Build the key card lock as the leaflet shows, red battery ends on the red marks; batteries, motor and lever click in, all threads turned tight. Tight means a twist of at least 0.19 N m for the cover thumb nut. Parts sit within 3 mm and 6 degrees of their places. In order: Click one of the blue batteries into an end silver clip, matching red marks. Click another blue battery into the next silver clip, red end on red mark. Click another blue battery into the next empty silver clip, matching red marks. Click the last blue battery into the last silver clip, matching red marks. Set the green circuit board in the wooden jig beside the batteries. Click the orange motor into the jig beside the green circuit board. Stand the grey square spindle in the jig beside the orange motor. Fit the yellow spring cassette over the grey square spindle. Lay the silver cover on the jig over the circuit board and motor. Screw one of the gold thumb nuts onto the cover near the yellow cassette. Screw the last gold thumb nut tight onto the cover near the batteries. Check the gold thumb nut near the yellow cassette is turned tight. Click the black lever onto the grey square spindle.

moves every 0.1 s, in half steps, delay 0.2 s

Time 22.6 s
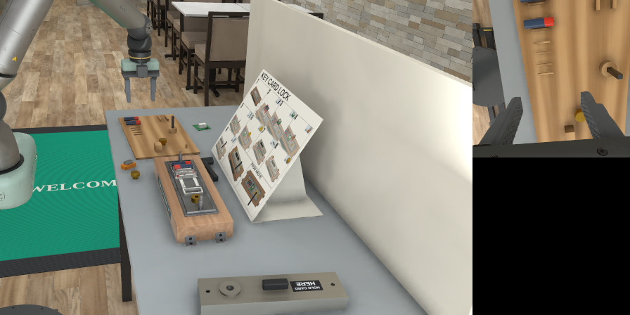C525 R431632628500600500594500534066e393530556

R471574560
R484568531
R493550511
R498524501
hold
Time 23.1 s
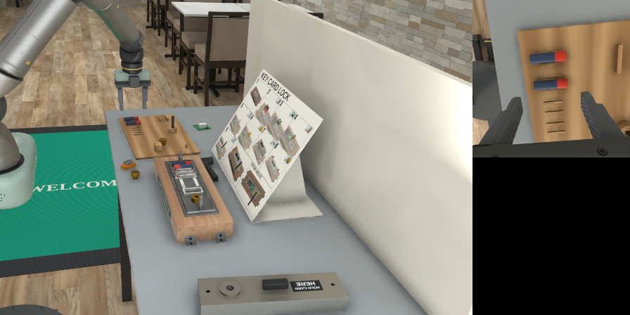C525 R422649646500600500594500535066e401540573

R499500498
hold
R502504499
R503520501
R501540502
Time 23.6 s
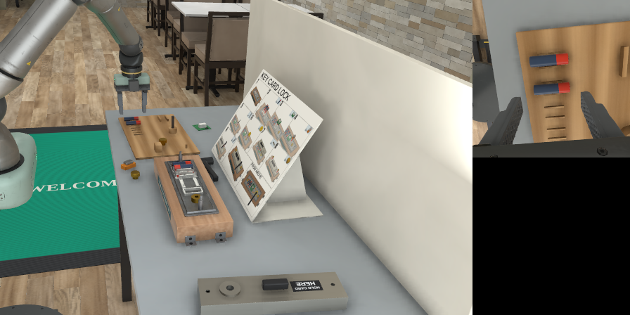C525 R422650645500600500594500535066e401540574

R501546502501498502500
R500538500
R500522500500500500500
hold
hold
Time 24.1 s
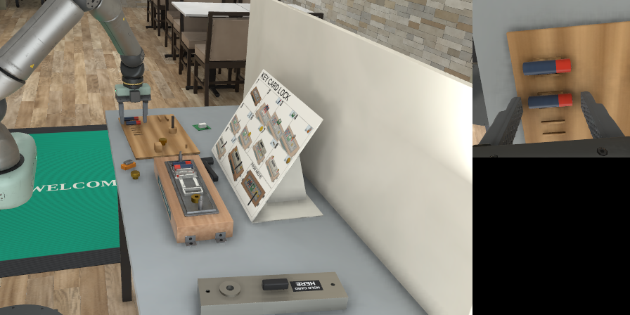C525 R422660646499600500593500536066e405545577

R502498499500500500460
R500500500500500500460
R500500500500500500460
R500500500500500500490
R500500500500500500490
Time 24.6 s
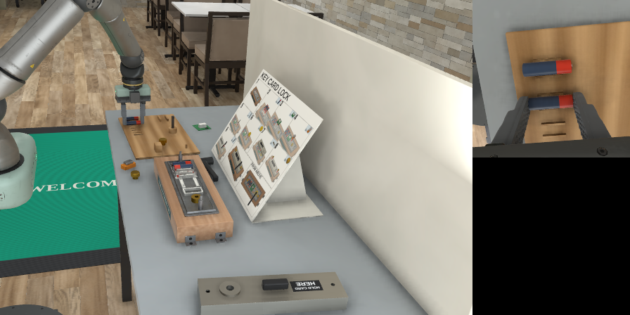C525 R422660646500600500593500536049e405544577

R500500500500500500490
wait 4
R500476500
R501446497
R509418484e478466457
R519404465e472458442
R534412435500502500500
R544438411
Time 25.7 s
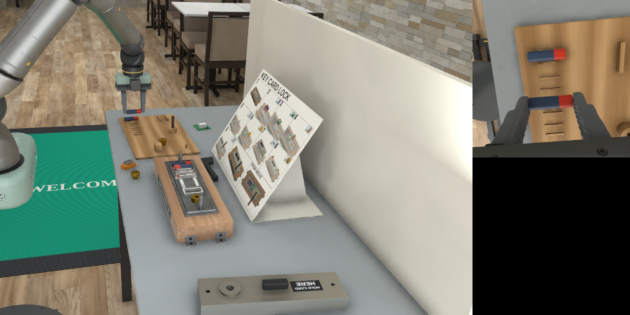C525 R424643642500600500593500536049e400537568

R553468395
R556490390498502501500
R559498387498504501500
R558500385
R558500385500502500500
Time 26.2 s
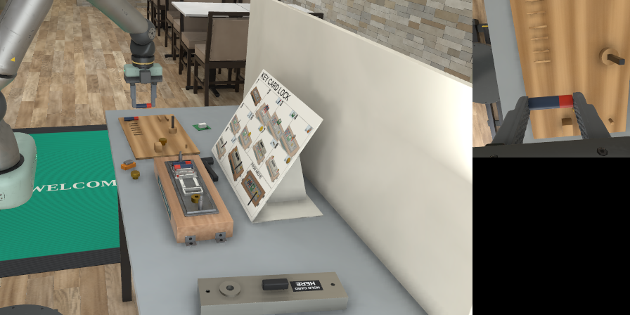C525 R439634613500600500594500534049e393529551

R559500387
R559500387500502500500
R557500388500504500500e504506452
R559500387e507510450
R559500387499502498500e511512454
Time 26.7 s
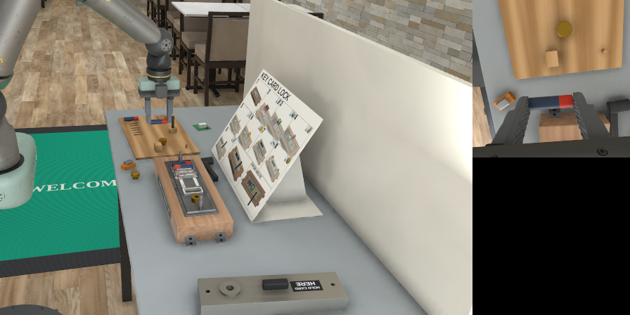C525 R455634581499600501595500532049e392529537

R557502388
R557506388498502501500
R555520395498504501500
R547532408
R531538438
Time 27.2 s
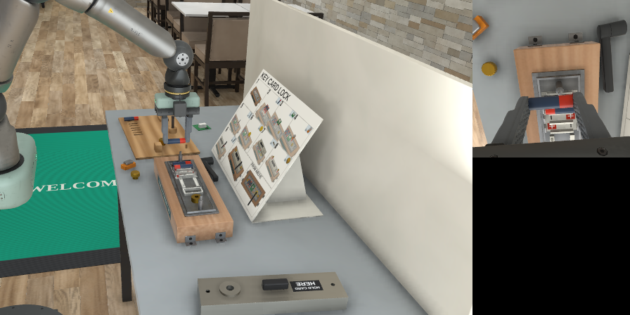C525 R471636550499600500596501529049e397534524

R514538474
R504524494
hold
hold
R500500500
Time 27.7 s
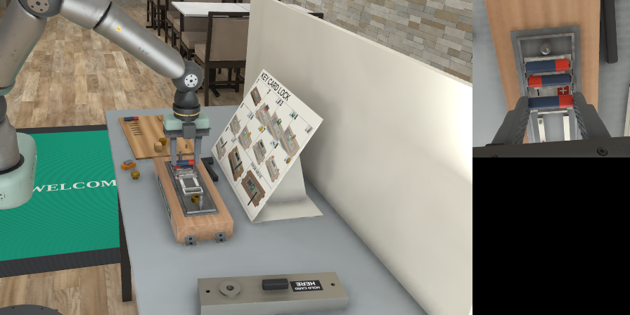C525 R476644542500600500596500529049e402538520

R500502500
R500510500
R498518501502500499500
R500520500
R500514500
R500508500
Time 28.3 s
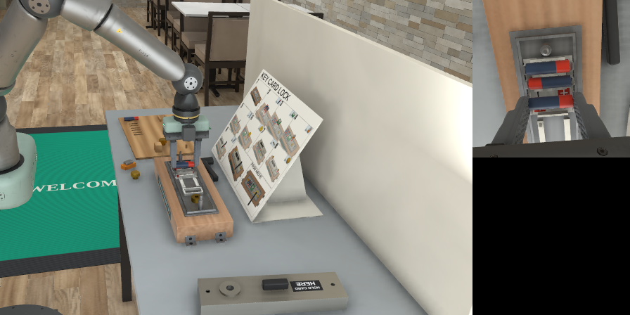C525 R476646542500600500596500529049e403539520

R500502500500500500510
R500502500
R500498500
R500484500
R500472500
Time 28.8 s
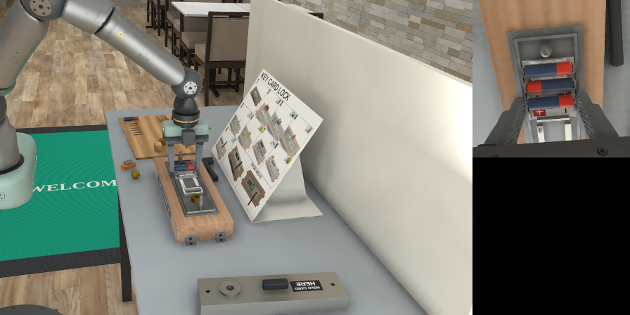C525 R476648542500600501596500529059e403540519

R500476500
R500488500
R500496500
hold
R500500500500500500467
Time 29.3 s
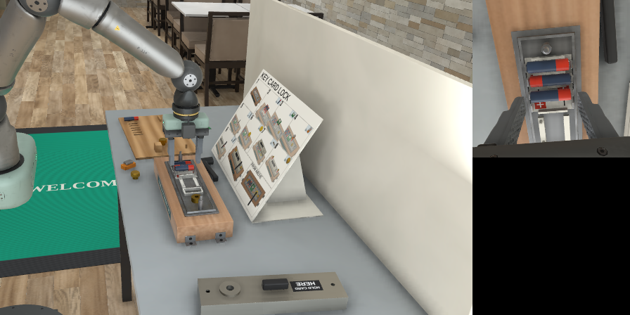C525 R476643542500600501596500529059e401538520

hold
hold
hold
R500502500
R500512500
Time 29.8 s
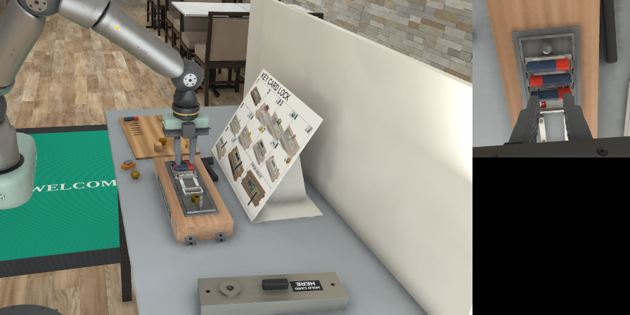C525 R476643542500600501596500529026e401538520

R500524500
R500526500
R500522500
R500518500
hold
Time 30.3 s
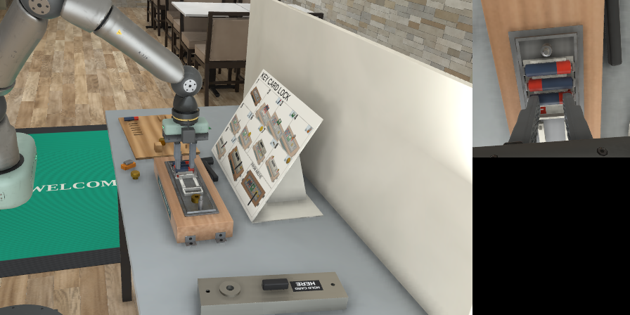C525 R476647542500600501596500529026e403539520

hold
R499490504
R494468513500500500540
R475450548
R458452583
R448470608500498500500
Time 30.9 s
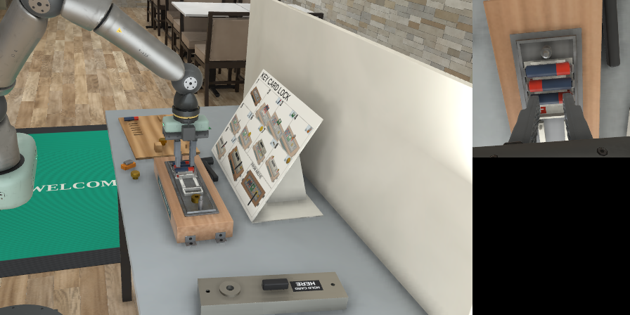C525 R475644543500600500596500529031e401538521

R443488612
R442496615500498500500e487484541
R443498617500498500500
R444500614500498500500
R442500615500498500500
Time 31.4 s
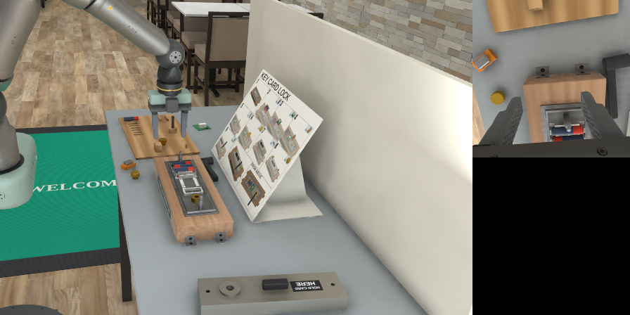C525 R459637575501600500595499531066e393530535

R442500615501498502500
R442500615501498502500
R442502615500498500500
R442500615500496500500
R444500614
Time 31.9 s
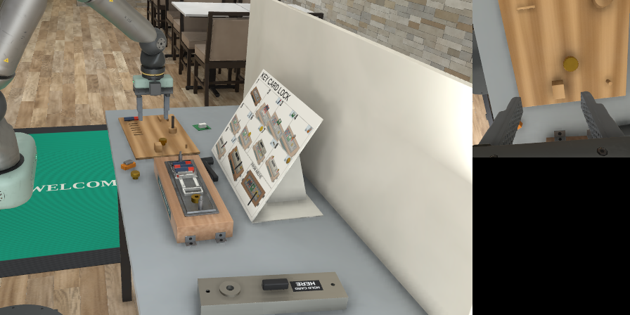C525 R443637607500600500595500532066e394530550

R444502614
R443504617502498499500
R444510614
R448530602e523538568
R456550584500498500500
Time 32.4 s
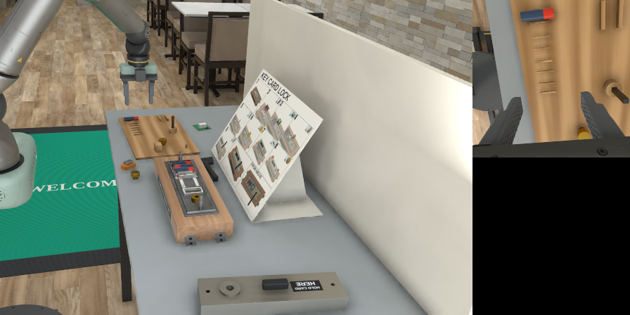C525 R426638639500600500594500534066e397535568

R474554552
R490546521
R499526503
R500510500
hold
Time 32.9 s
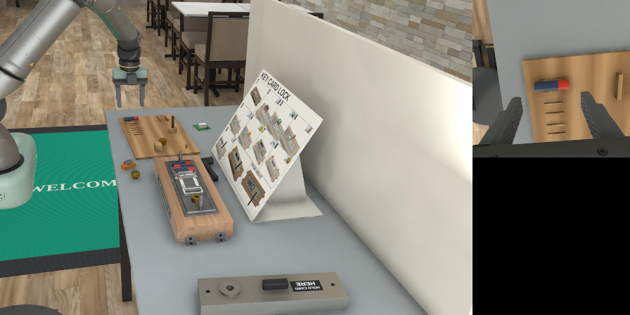C525 R418650655500600500594500535066e402543580

hold
hold
hold
R501520502
R501540502501498502500
R501544502
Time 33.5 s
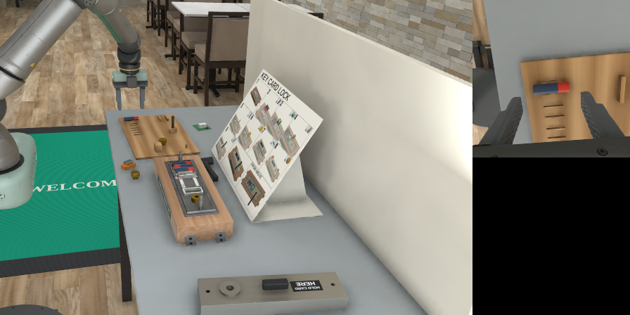C525 R418650655500600500594500535066e402544580

R500536500
R500520500
R500508500
hold
R498500501500500500460
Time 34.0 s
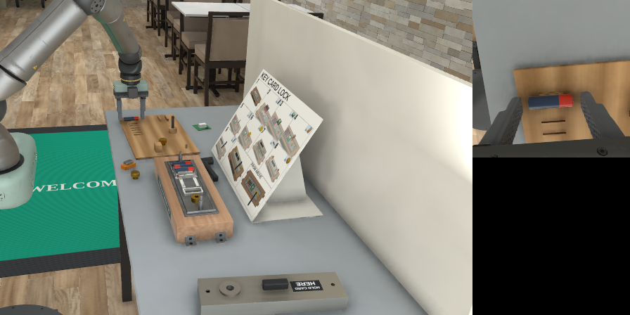C525 R418659655499600500593501536066e405548583

R500500500500500500460
R500500500500500500460
R500500500500500500490
R500500500500500500490
R500500500500500500490
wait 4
R500474500
R503446497500504500500
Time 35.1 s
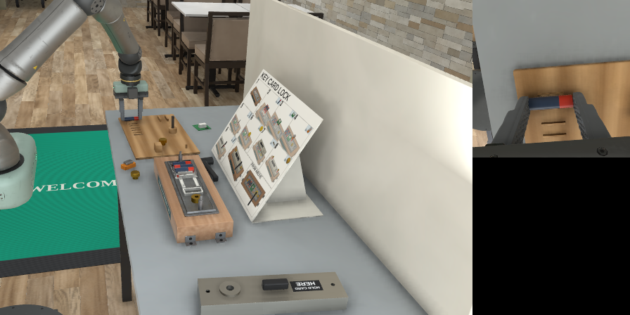C525 R418660655499600500593500536049e405548583

R508418482500514500500
R519402465500528500500
R532412435500550500500
R544438410500570500500
R551468394500582500500
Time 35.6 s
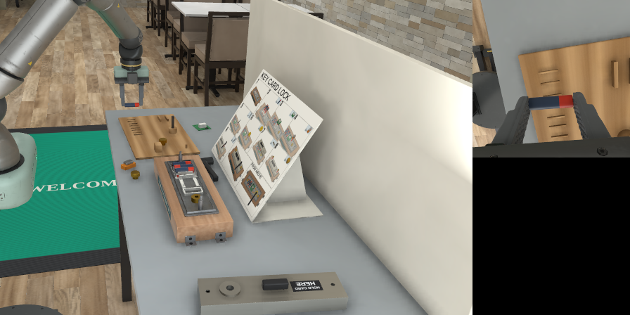C525 R421640649500600501598500520049e396536572

R555488388498588501500
R557498388498590501500
R558500385500588500500
R556500386500588500500
R556500386498590501500
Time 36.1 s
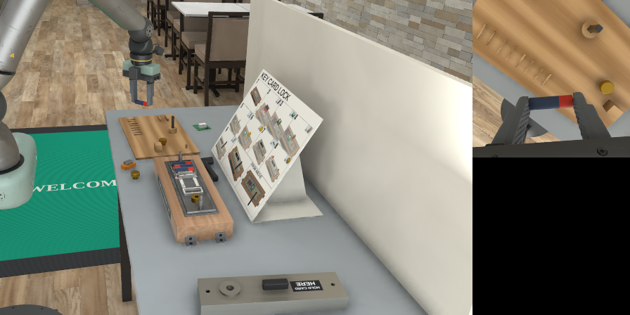C525 R436634619500600501581500442049e387527558

R556500386498590501500
R556500386500588500500
R556502386500588500500e509500471
R558500385497590499500e514504474
R558500385497590499500
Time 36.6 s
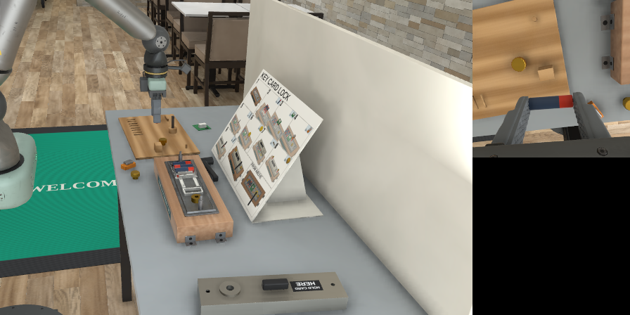C525 R451634590500600501516501401049e385526552

R556500386500590500500
R556502386500588500500
R555506388500588500500
R553518393499584498500
R547532406497574499500
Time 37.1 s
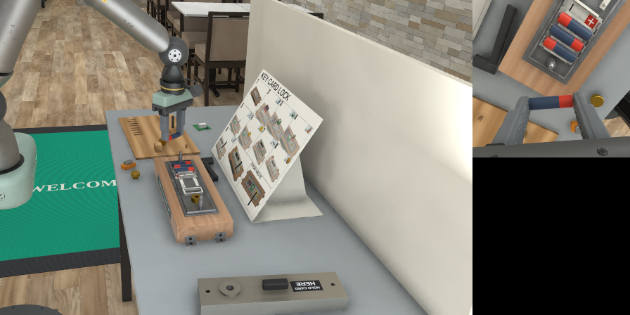C525 R467634558500600500435500424049e391528546

R529540440498546501500
R514540474500520500500
R504524492499506498500
hold
R498500501500500500500
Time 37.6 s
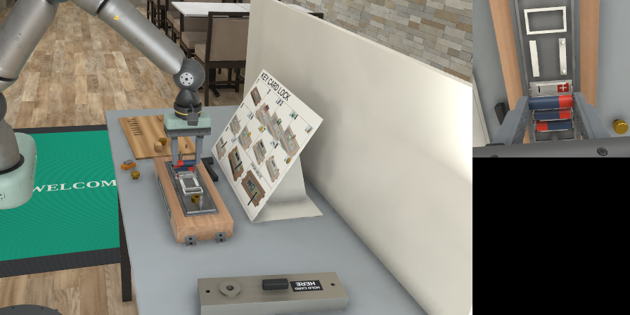C525 R477643538500600500404500471049e402535543

hold
hold
R501510502
R499518503
R499520503
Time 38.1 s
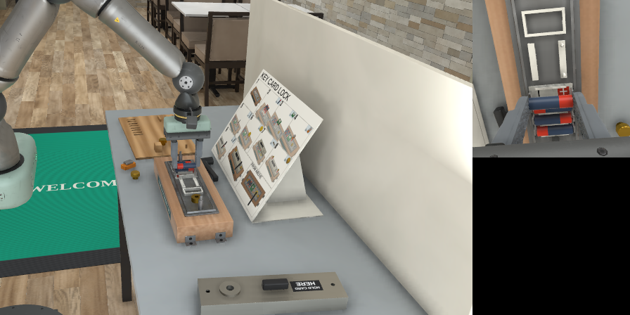C525 R477644538500600500404500471049e402535543

R500516500
hold
R500502500500500500510
hold
R500498500
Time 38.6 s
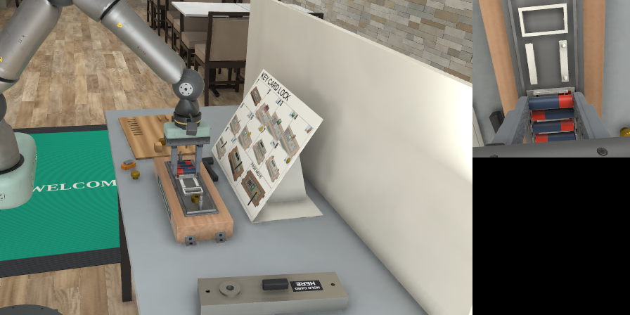C525 R477648538500600500404500471059e404536543

R500484500
R500472500
R500476500
R500488500
hold
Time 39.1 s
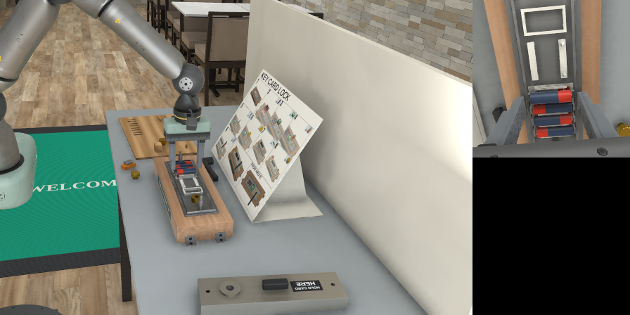C525 R477643538500600500404500471059e402535543

hold
R500500500500500500467
hold
hold
hold
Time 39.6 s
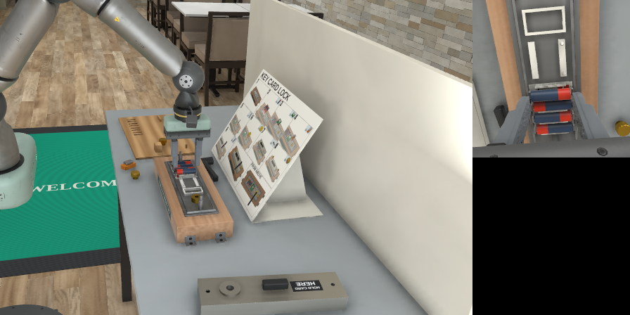C525 R477643538500600500404500471026e401534543

R500502500
R500512500
R500524500
R500526500
R500522500
R500518500
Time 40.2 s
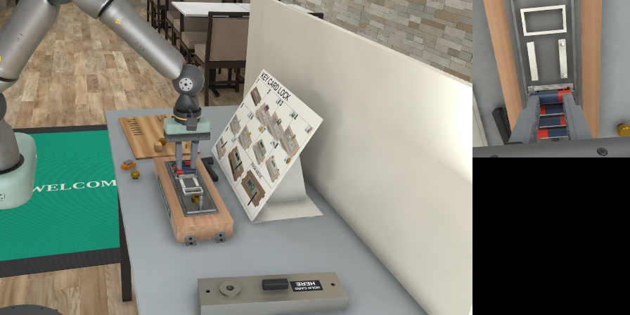C525 R477646538500600500404500471026e403536543

hold
hold
R499490504
R500468513
R502450546502498499500
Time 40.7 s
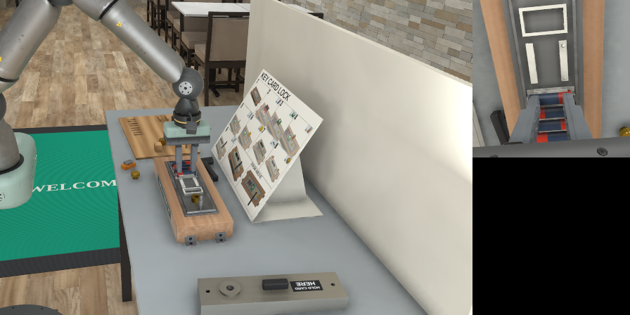C525 R477647538500600500404500471026e403536543

R502450582500496500518
R506466609500494500500e490494531
R505486618500494500500
R505496619500494500500
R505500624500492500500
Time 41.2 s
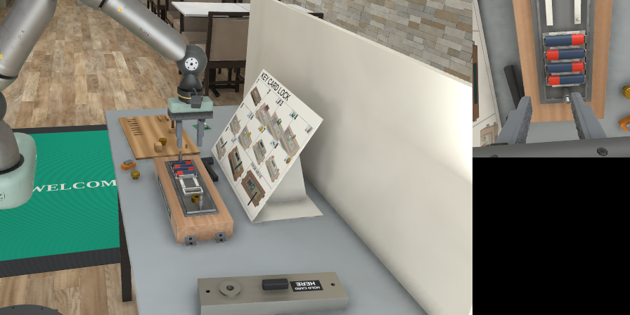C525 R477636558500600500405500468044e399533548

R504500622500492500500
R504500622500494500500
R504500622500494500500
R504500622500494500500
R506500621502494499500
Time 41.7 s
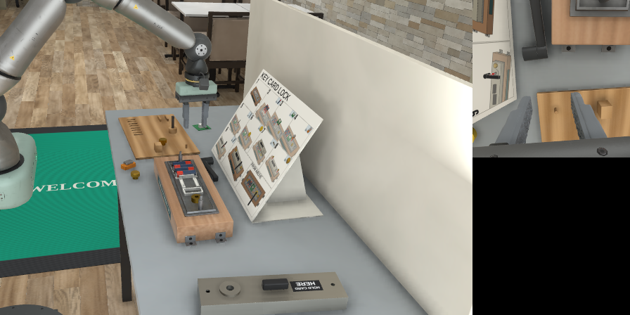C525 R479636595500600499408499461044e403539565

R507502623502492499500
R504502622500492500500
R504502622500494500500
R505508619502494499500
R506520615502494499500
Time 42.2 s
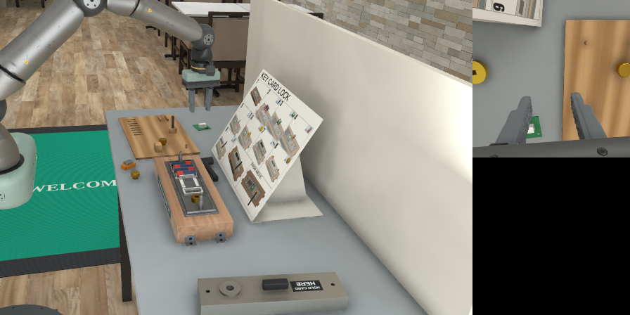C525 R480636630500600499411499455044e409551582

R504544599500494500500
R502564576
R502562542
R501546515501498497500
R501524502
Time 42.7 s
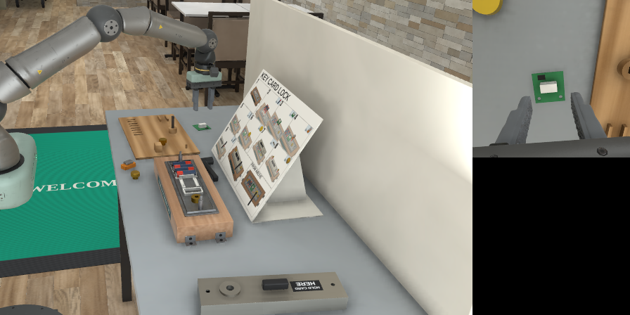C525 R481649653499600499412499452044e414570597

hold
hold
hold
R500520500e509508495
R499542498501502502500
